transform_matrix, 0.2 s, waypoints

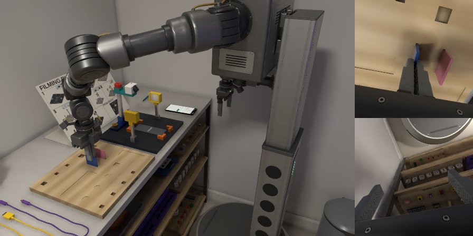R 226 -222 26, 0 0 -100, 0 100 0, 110. L 491 458 59, 0 0 -100, 9 -100 0, 3. Base. Camera -258 1043 703, 46 -75 -48, -86 -51 -2
right matrix: -1.000 0.000 0.000 0.226 0.000 1.000 0.000 -0.222 0.000 0.000 -1.000 0.026; gripper: 0.110
left matrix: 0.996 0.094 -0.002 0.491 0.094 -0.996 0.001 0.458 -0.002 -0.001 -1.000 0.059; gripper: 0.003
base: 0.000 0.000 0.000

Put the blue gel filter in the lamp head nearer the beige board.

left matrix: 0.996 0.094 0.000 0.490 0.094 -0.996 0.002 0.456 0.000 -0.002 -1.000 0.085; gripper: 0.000
